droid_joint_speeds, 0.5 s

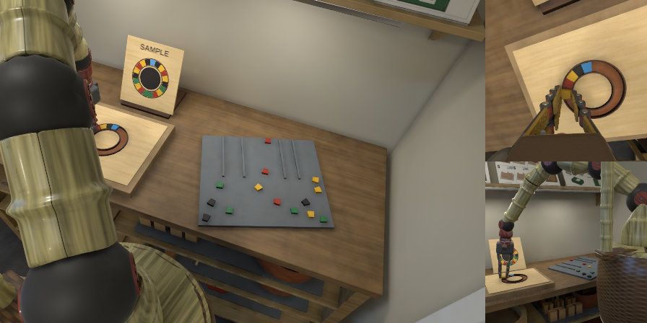R joints -51 50 20 71 8 34 45, 472 572 952, 0 12 -99, -1 -99 -12, 21. Torso joints 415. Base. Camera -10 -185 1768, 60 24 -76, 49 -86 11

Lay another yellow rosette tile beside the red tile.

[0.01, 0.01, 0.01, 0.00, 0.00, -0.02, 0.00, 0.87, 0.000, 0.000, 0.000, 0.000]
